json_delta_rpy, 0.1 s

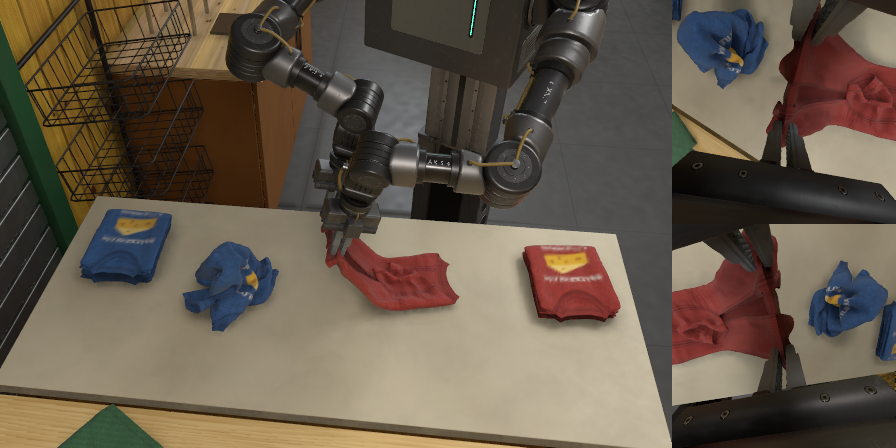R 430 -77 204, 22 -15 -96, 63 -74 26, 7. L 516 -2 203, 14 -22 -97, -63 73 -26, 8. Base. Camera 1336 523 1205, -61 -39 -69, -54 84 0

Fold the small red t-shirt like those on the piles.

{"right": {"position": {"x": -1.7, "y": 1.1, "z": -2.1}}, "left": {"position": {"x": -1.1, "y": 0.3, "z": -1.1}}}
